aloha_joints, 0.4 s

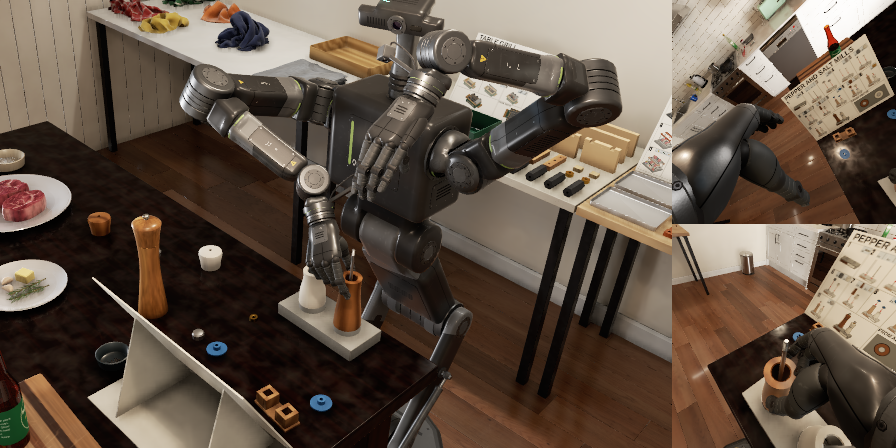R joints 107 11 -115 123 40 -39 122, 293 146 152, -26 43 -87, 86 52 0, 37, tips 14 11 124, 15 82 125, 7 43 71, -10 41 63, -21 39 56. L joints -4 136 36 100 121 -72 35, 398 279 491, 0 0 -100, -100 0 0, 96, tips 15 12 123, 21 -106 124, 4 -106 125, -13 -107 122, -28 -104 102. Torso joints 381. Base. Camera 1270 932 1056, -65 -56 -52, -68 73 7
[-0.070, 2.368, 0.636, 1.750, 2.112, -1.257, 0.608, 1.00, 0.015, 0.012, 0.123, 0.021, -0.106, 0.124, 0.004, -0.106, 0.125, -0.013, -0.107, 0.122, -0.028, -0.104, 0.102, 1.860, 0.196, -1.999, 2.151, 0.706, -0.678, 2.127, 0.39, 0.014, 0.011, 0.124, 0.015, 0.082, 0.125, 0.007, 0.043, 0.071, -0.010, 0.041, 0.063, -0.021, 0.039, 0.056, 0.381, 0.000, 0.000, 0.000]

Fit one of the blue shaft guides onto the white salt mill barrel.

[-0.070, 2.368, 0.636, 1.750, 2.112, -1.257, 0.608, 1.00, 0.015, 0.012, 0.123, 0.021, -0.106, 0.124, 0.004, -0.106, 0.125, -0.013, -0.107, 0.122, -0.028, -0.104, 0.102, 1.951, 0.240, -1.990, 2.172, 0.813, -0.630, 2.078, 0.38, 0.014, 0.012, 0.124, 0.015, 0.082, 0.125, 0.007, 0.043, 0.074, -0.010, 0.040, 0.066, -0.021, 0.039, 0.058, 0.381, 0.000, 0.000, 0.000]
